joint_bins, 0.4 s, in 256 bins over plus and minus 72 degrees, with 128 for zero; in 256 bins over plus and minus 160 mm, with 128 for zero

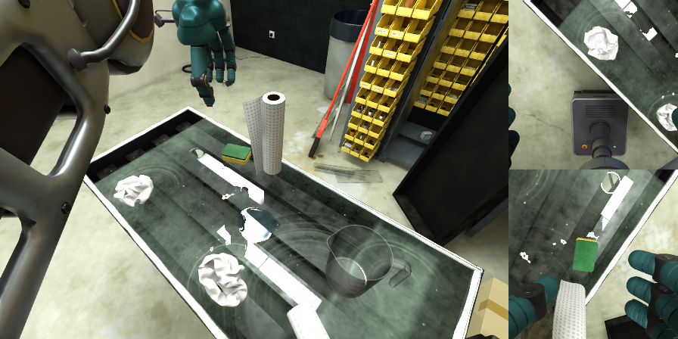R joints -4 70 -21 21 -1 84 9, 968 -258 1186, 7 -2 -100, 97 -22 7, 88, tips 0 -60 232, 37 57 234, 0 57 234, -37 57 234. L joints -26 35 -14 79 -12 71 109, 735 69 1321, 0 0 -100, 0 -100 0, 202, tips 0 120 232, 37 -117 234, 0 -117 234, -37 -117 234. Torso joints 242. Camera 284 -354 1537, 69 -1 -73, -5 -100 -4

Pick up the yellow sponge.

130 130 134 145 120 108 148 111 128 128 128 128 128 128 128 128 128 128 128 128 129 126 128 129 128 128 126 255 128 128 128 128 128 128 128 128 128 128 128 128 128
